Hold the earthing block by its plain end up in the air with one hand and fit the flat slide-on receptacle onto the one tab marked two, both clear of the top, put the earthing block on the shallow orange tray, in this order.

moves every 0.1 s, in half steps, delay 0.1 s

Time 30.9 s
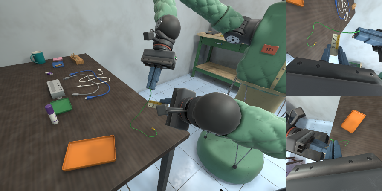C532 R511561349474576441411504545003e537467499 L520576347460551576524425562024e664581295

R514490488
hold
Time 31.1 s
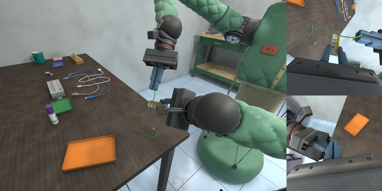C532 R513560347475574438408502539003e537468498 L520576347460551576524425562024e664581295

hold
hold
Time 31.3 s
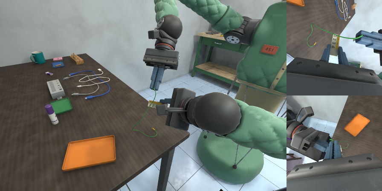C532 R513560347476574438408502539003e537468498 L520576347460551576524425562024e664581295

R501510493503498500500
R500524486506498500500
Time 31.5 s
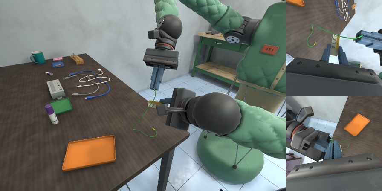C532 R513560347476574438408502539003e537468498 L520576347460551576524425562024e664581295

R497534480506498500500
R498534482506498500500
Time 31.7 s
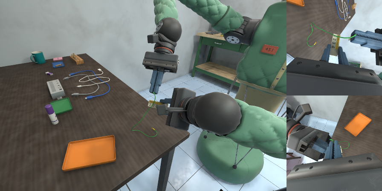C532 R512563345476576439407501538003e537468495 L520576347460551576524425562024e664581294

R500526489506498500500
R501514496
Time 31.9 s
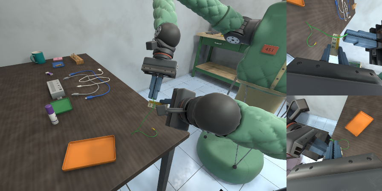C532 R512567343477577441407501537003e536469491 L520576347460551577524425562024e664581295

R503506500
hold
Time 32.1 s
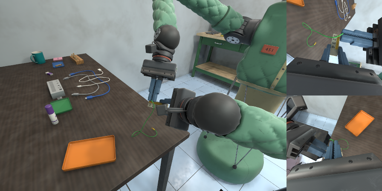C532 R511569343477578441407501537003e536469490 L520576347460551577524425562024e664581295

R504498501
hold
hold
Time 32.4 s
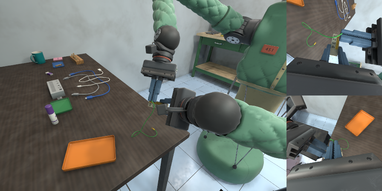C532 R512569343477578441407501537003e536469489 L520576347460551576524425562024e664581294

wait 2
R504498501501502499500
R506500503
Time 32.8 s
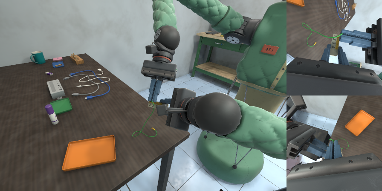C532 R512569343477578441407501537003e536470489 L520576347460551576524425562024e664581294

R506504505
R506506508501500501500
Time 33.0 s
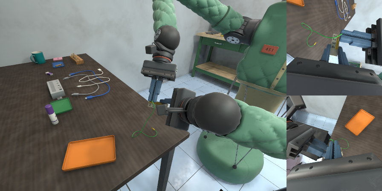C532 R512569343477578442407501537003e536469489 L520576347460551576524425562024e664581295

R509506508503492503500
R510508510503488503500e483532501
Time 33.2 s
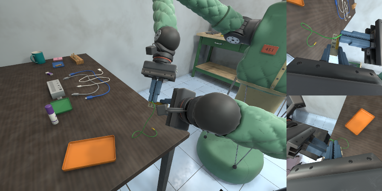C532 R512570344477578442407501537003e536469490 L520577347461551577524425562024e664581295

R506506508500512497500e476546502
R500504508497534492500e483534489
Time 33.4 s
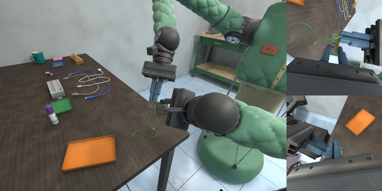C532 R513571344479578441406499533003e535471491 L520577348461551577524425562024e663581295

R504502504500510497500
R513502501506468505500e489526498
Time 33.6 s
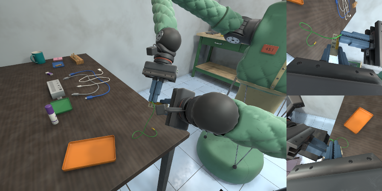C532 R512571345474578443410502544003e533474492 L520577348462552577524426562024e663580295

R511502502506468505500e487528499
R504504507500506497500e484536493
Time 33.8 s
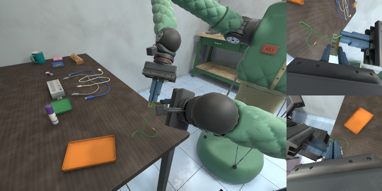C532 R513571345477578442407500536003e533475493 L520577348462551577524425562024e663581295

R500502506498540490500e481542488
R504502504501518496500e488528486
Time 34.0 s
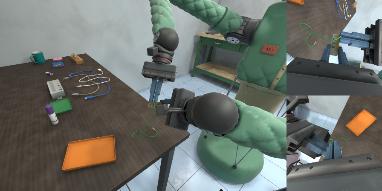C532 R513571345478578441406500534003e532477494 L520577348462552577524425562024e663581295

R510502501504474504500
R511502502504464507500
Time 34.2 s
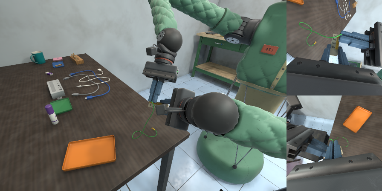C532 R512571345474578443410502544003e531480494 L520577348462552577524425562024e663581295

R506502505501504499500e495508482
R500502506500540492500e495506470
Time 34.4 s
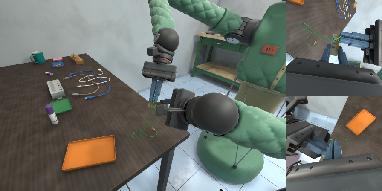C532 R513571345480578440405499531003e531480496 L520577348462551577524425562024e663581295

R503502503501520496500e499498472
R510504501504476504500
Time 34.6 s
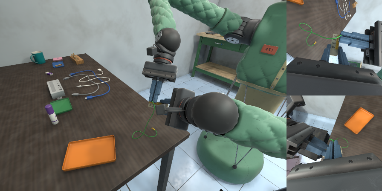C532 R512571345474578443410502543003e531480495 L520577348462552577524426562024e663581295

R510502504504462507500
R504502507501500499500e495510485
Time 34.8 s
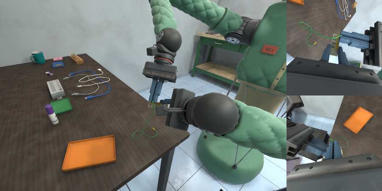C532 R513571345477578442407500537003e531479495 L520577348462551577524425562024e663581295

R500502506500538492500e489522476
R503502503501522496500e492516479
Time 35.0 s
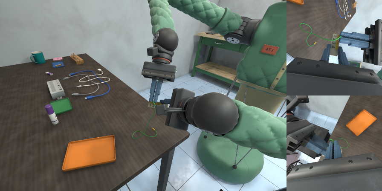C532 R512571345479578441406500534003e531479495 L520577348462552577524425562024e663581295

R510502501503478503500e502494483
R511502502504462507500e502492486
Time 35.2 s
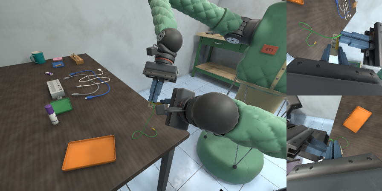C532 R512571345474578443410502544003e531480495 L520577348462552577524425562024e663581295

R507500504503494500500e499498480
R502502507500536492500e489522479
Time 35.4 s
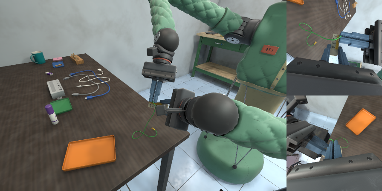C532 R513571345480578440405499531003e532478495 L520577348462551577524425562024e663581295

hold
R507504504503488503500e499498480
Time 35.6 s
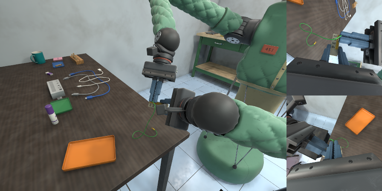C532 R512571345474578443410502544003e531480494 L520577348462552577524426562024e663581295

R511502502506458508500e502492486
R509500503504486501500e498504484
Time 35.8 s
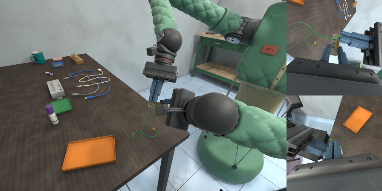C532 R512571345476578442408501540003e532478494 L520577348462552577524425562024e663581295

R503504506500528492500e496508475
R500502506498538490500
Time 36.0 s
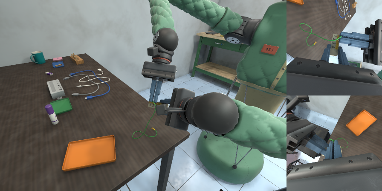C532 R513571345478578441406500535003e532477494 L520577348462551577524425562024e664581295

R504500501501510499500
R507498498504484504500
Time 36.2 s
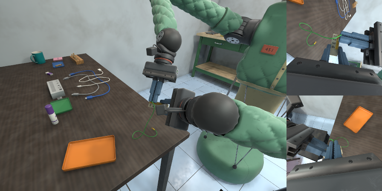C532 R512571345474578443411503545003e532476493 L520577348462552577524425562024e663581295

R506498500503484503500
hold
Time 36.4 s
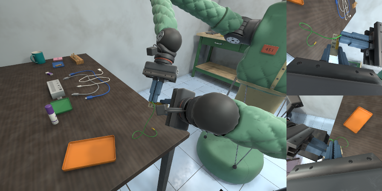C532 R512571345476578442408501539003e532476494 L520577348461551577524425562024e664581295

hold
hold
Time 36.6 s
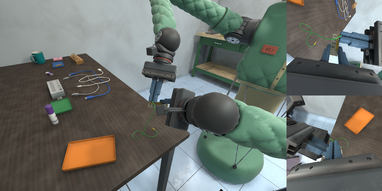C532 R512571345477578442408501538003e532476494 L520577348461551577524425562024e664581295

hold
R509502503503484503500
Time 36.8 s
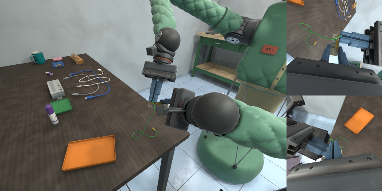C532 R512571345477578442407501538003e532476494 L520577348461551577524425562024e664581295

R510504504504474504500
R507506507501502499500e491518489
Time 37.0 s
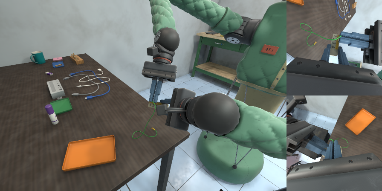C532 R513571345480578441405499531003e532477494 L520577348461551577524425562024e664581295

R502504507500536492500e485530483
R503502506500532492500
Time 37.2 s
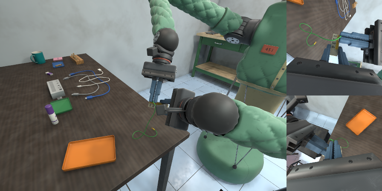C532 R512571345476578442408501540003e531479495 L520577348462552577524425562024e663581295

R507504504503492500500e499500483
R511504502506460508500e502494486
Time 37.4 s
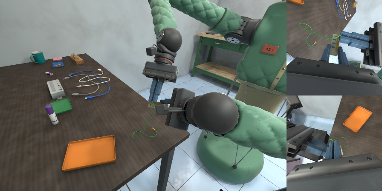C532 R512571345474578443410503544003e531480495 L520577348462552577524425562024e663580295

R509502503504482504500e502494480
R503502506500526494500e492516479
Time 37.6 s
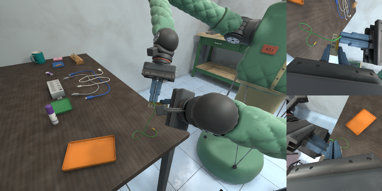C532 R513571345481578440405499530003e532478495 L520577348461551577524425562024e663581295

R503502506500536492500e487528482
R506504505501500499500
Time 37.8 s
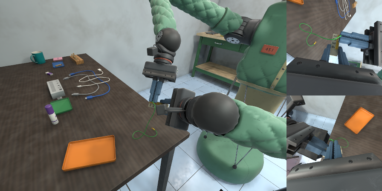C532 R513571345475578443409501542003e532478494 L520577348462552577524425562024e663581295

R510504504506462505500
R509504505504478504500
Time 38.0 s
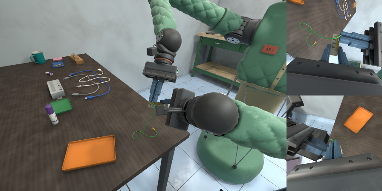C532 R513571345477578441407501538003e531480495 L520577348462552577524425562024e663581295

R504502504500522494500e492516479
R504502504500536492500
